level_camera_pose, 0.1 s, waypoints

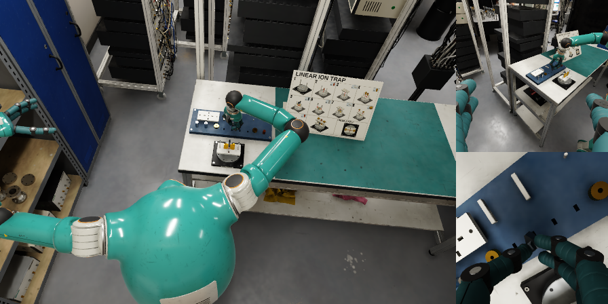R 82 1192 962, 2 97 22, 81 11 -57, 4, tips 0 -8 144, 12 10 145, -12 15 146. L -562 822 667, 71 34 61, 66 -2 -75, 126, tips 0 75 145, 12 -74 147, -12 -74 147. Base. Camera 1272, 4 83 56, 100 -5 0
R521798491502597522581511443004t500500500i500500500m500500500 L359705417571534561566498425126t500500500i500500500m500500500 B500500500

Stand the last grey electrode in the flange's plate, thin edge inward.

R519786481502597522581511443000t500505498i500492497 L359705417571534562566498425126
